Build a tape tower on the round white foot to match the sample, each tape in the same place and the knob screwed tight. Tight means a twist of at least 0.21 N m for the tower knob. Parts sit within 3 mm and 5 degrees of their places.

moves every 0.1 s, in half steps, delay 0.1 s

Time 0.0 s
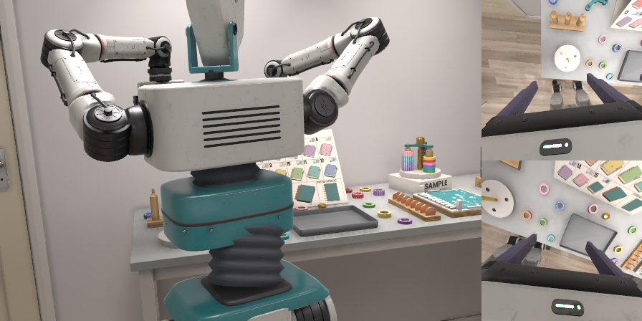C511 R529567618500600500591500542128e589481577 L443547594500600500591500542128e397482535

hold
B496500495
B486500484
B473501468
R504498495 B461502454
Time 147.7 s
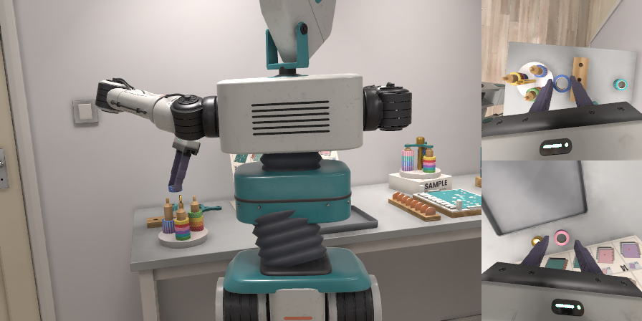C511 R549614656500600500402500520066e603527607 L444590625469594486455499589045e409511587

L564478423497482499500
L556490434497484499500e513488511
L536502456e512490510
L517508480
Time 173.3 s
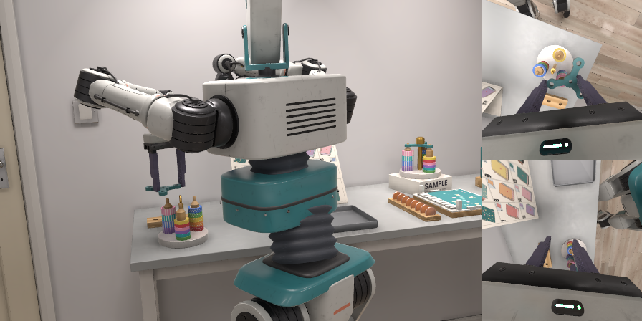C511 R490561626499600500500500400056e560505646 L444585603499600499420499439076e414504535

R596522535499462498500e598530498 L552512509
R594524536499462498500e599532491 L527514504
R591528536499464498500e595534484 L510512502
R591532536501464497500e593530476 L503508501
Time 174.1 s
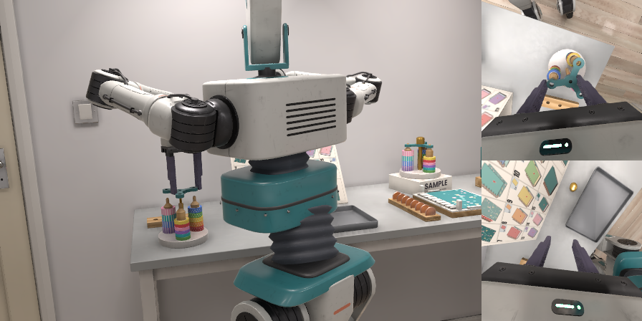C511 R533575643499600499556500417056e607520636 L454589605499600499419499442076e419506542

R586548534502462499500
R583552533500462500500
R579558530500462500500
R575562531502462499500
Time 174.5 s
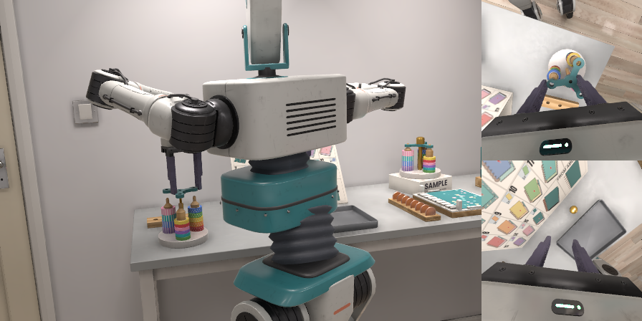C511 R551587651499600499578500437056e622525624 L454588605499600499419499442076e419506542

R570568529502462499500
R563574525502464499500
R551582520502466499500
R537584514500470500500
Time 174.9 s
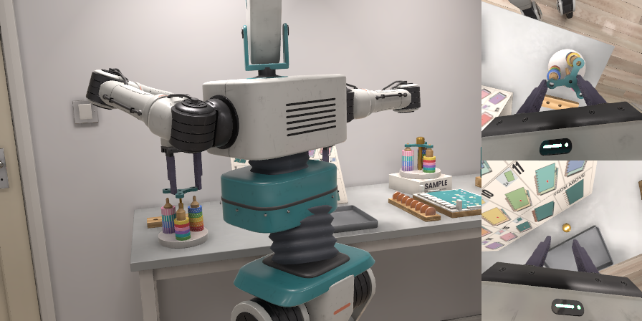C511 R564601656499600499590500457056e627526618 L454588605499600499419499442076e419506542

R520566508500482500500
R508542503502494499500
R502520499
R500508500
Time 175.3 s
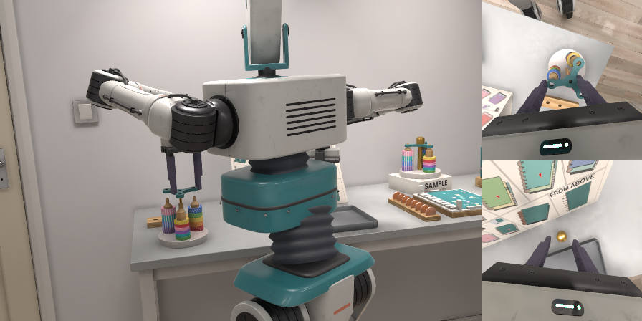C511 R568614657500600499595500468056e628526617 L454588605499600499419499442076e419506542

hold
hold
hold
L499504498500502500500
L499508498500504500500
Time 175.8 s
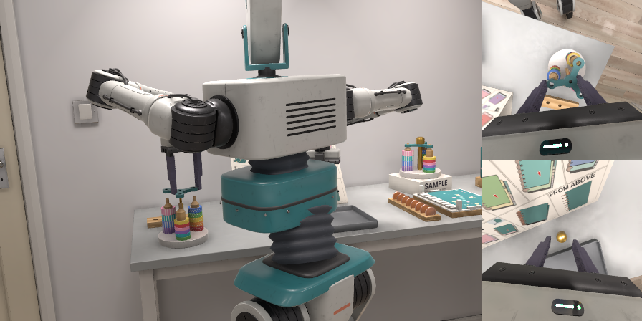C511 R568614657500600500595500468056e628526617 L454588605499600499419499442076e419506542

L500510500
L500508500
L500506500
L500504500
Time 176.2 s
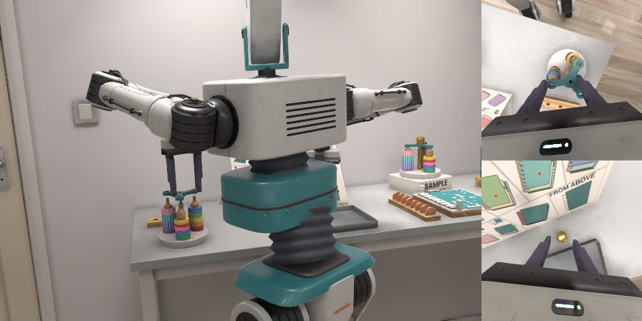C511 R568614657500600500595500468056e628526617 L454590605499600499418499443076e418507542

hold
L500502500
hold
hold
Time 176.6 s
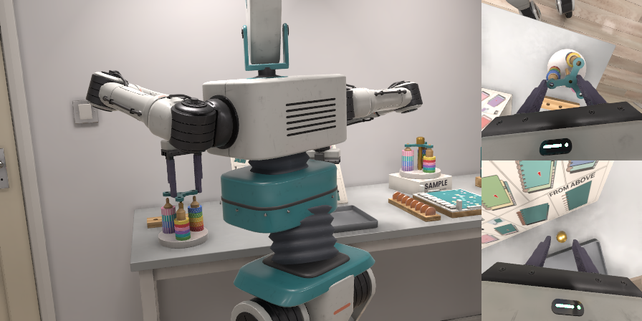C511 R568614657500600500595500468056e628526617 L454591605499600499418499443076e418507542

L500508500
L502518499
L502522499
L500520500
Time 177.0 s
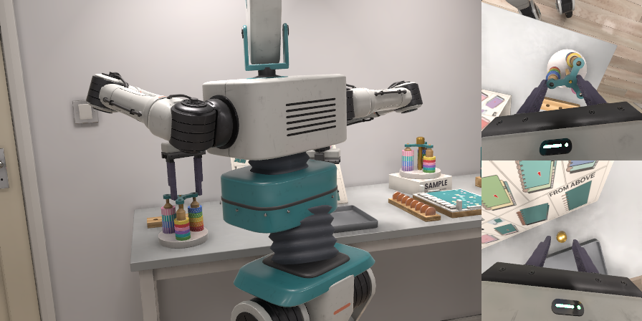C511 R568614657500600500595500468056e628526617 L454594605499600499418499443076e418508542

L500516500
L500510500
L500504500
hold
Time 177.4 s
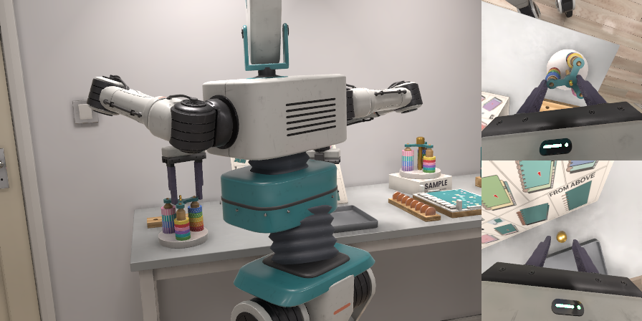C511 R568614657500600500595500468056e628526617 L454596605499600499418499443076e418510543

hold
R501522502
R502542504
R502548504
R501542502
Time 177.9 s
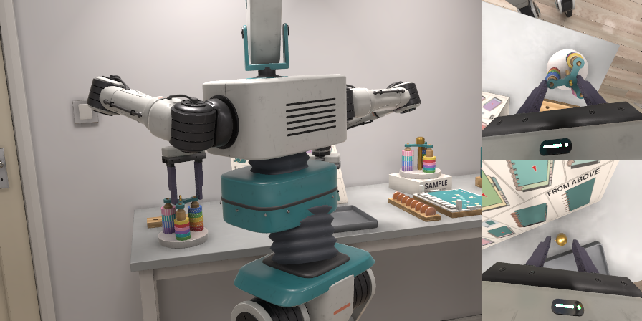C511 R568621658500600499595500468056e626526619 L454596605499600499418499443076e418510543

R500528500
R499512498
hold
R500500500
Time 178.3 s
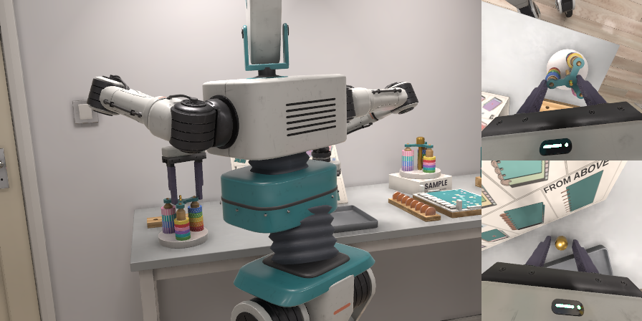C511 R568625658500600500595500468056e625526621 L454596605499600499418499443076e418510543

R501500502500500500462 L500502500500500500516
hold
hold
hold
hold
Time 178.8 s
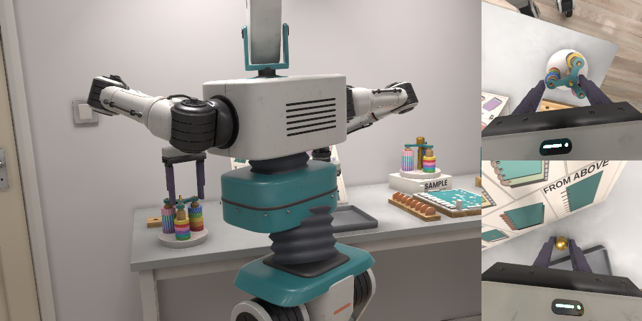C511 R568625658500600500595500468030e625526621 L454597605499600499418499443092e418510543

hold
R500496500 L500496500
R497476499500498500500 L497478499
R494454497500494500500 L493460495
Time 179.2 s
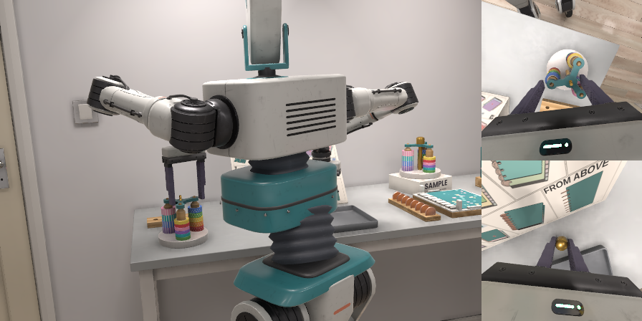C511 R568623658500600500595500468030e626526620 L454595605499600499418499443092e418509542

R474440489500486500500 L474452480500494500500
R451436480500476500500 L454452463500488500500
R431438473500468500500 L434462451499482498500
R420442468500466500500 L424474445499476498500
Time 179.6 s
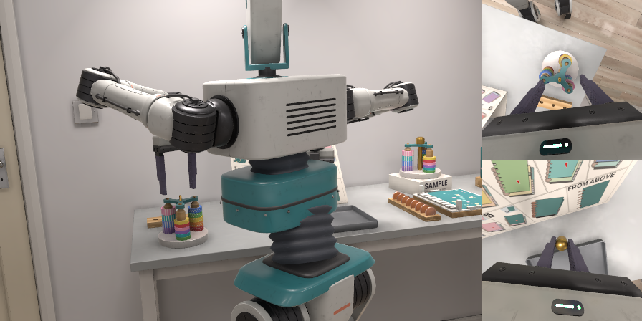C511 R560611655500600500598500481030e626526620 L447586599499600500421499438092e414504536

R416448465500466500500 L418484444500472500500
R415452463498464501500 L415492445500472500500
R412454463498464501500e440490554 L413500446498474501500e472498429
R411456461500466500500e429482553 L415508445498474501500
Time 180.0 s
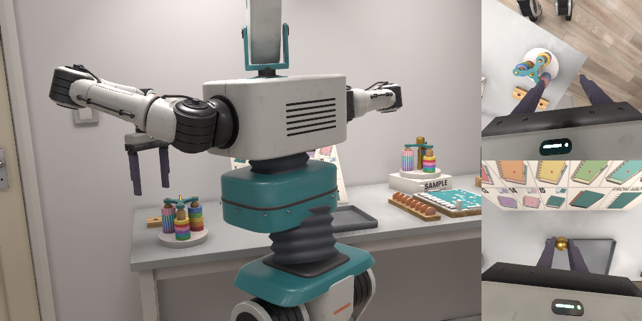C511 R539599646500600500599500512030e613525632 L426583586500600500438500422092e404503515

R411462459500466500500e422478553 L418516444498474501500
R410468455498466501500e415486549 L420524443498474501500
R409470455498466501500e408482544 L430532449500476500500
R409474455498466501500 L446536458500480500500
